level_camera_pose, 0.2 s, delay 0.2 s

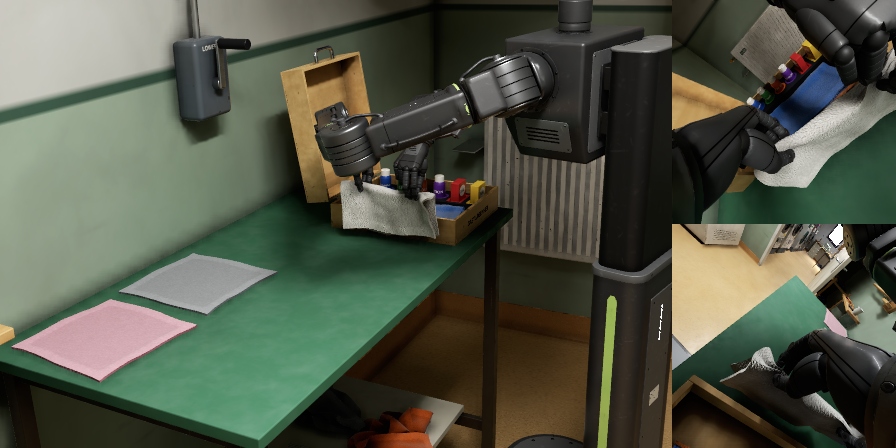R 157 585 1845, 0 100 0, -51 0 -86, 4, tips 13 34 103, 19 51 105, 5 51 105, -9 36 47, -19 35 43. L 36 585 1911, -1 100 -2, -50 -2 -86, 3, tips 13 -35 103, 20 -52 105, 5 -50 104, -9 -36 47, -18 -35 43. Base. Camera 1532, -1 33 94, 100 4 0
R539646711500600500449500414004t500500500i500500500m500500500r500500500l500500500 L509646728499600498450498414003t500500500i500500500m500500500r500500500l500500500 B500500500

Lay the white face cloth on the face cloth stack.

R544649723497600495451494413000t501508497i499495498m500495498 L514648740496600492451491413000t501493498i500505499m500505498l500501500
